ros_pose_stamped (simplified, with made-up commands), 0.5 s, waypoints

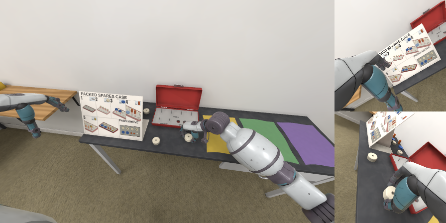R 585 -65 857, 0 0 -100, 57 82 0, 41, tips 21 27 153, 31 87 155, 5 88 154. L 421 550 1114, 0 0 -100, -100 0 0, 119, tips 21 13 152, 30 -130 154, 6 -130 154. Base. Head 8 45. Camera 171 11 1489, 70 10 -71, 14 -99 0
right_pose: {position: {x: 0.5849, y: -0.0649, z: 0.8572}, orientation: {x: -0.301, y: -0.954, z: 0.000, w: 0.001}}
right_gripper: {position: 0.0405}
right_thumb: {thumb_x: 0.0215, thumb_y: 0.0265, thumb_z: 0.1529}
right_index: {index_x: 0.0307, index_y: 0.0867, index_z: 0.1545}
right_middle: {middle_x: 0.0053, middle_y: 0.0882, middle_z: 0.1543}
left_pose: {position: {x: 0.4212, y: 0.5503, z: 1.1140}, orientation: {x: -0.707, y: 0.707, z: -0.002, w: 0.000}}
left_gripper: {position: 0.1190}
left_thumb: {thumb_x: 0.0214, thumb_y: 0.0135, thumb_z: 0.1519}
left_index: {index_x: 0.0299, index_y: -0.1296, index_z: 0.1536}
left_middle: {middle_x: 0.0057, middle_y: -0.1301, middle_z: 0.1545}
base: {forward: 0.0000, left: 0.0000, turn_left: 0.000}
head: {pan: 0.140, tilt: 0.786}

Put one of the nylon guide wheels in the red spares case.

right_pose: {position: {x: 0.6476, y: -0.0737, z: 0.8814}, orientation: {x: -0.301, y: -0.954, z: -0.002, w: 0.001}}
right_gripper: {position: 0.0261}
right_thumb: {thumb_x: 0.0234, thumb_y: 0.0495, thumb_z: 0.1478}
right_index: {index_x: 0.0299, index_y: 0.0727, index_z: 0.1513}
right_middle: {middle_x: 0.0058, middle_y: 0.0799, middle_z: 0.1520}
left_pose: {position: {x: 0.4212, y: 0.5503, z: 1.1139}, orientation: {x: -0.707, y: 0.707, z: -0.002, w: 0.000}}
